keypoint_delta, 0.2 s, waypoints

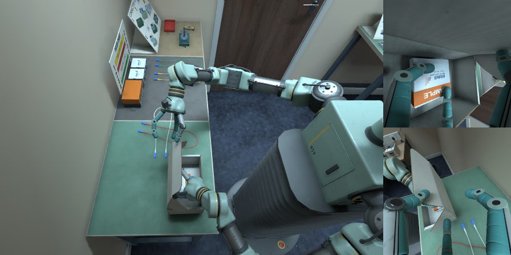R -56 667 401, -14 59 -79, -67 53 52, 80, tips 0 -46 146, 42 24 147, -43 25 146. L -5 850 297, -51 63 58, -41 -77 49, 98, tips 0 98 136, 33 -17 147, -30 -17 146. Base. Camera 1774, 4 83 55, 100 -4 0

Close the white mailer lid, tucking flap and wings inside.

R520512498515511504511516512t500497500i500500500m500500500 L497503500494494504509510492t500509494i501495501m498493501 B500500500
